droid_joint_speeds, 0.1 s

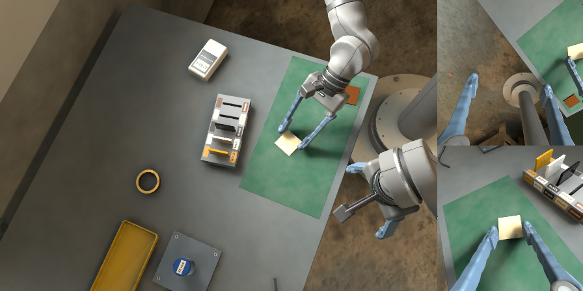R joints 57 22 -94 97 31 -65 89, 572 44 20, 63 32 -70, 46 -89 0, 48. L joints 60 49 -62 106 116 -124 95, 504 260 155, 0 0 -100, 0 -100 0, 124. Camera 724 305 962, 4 -31 -95, -94 31 -14

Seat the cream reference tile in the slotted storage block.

[0.00, 0.00, 0.00, 0.00, 0.00, 0.00, 0.00, 0.66, 0.00, 0.00, 0.00, 0.00, 0.00, 0.00, 0.00, 0.00]
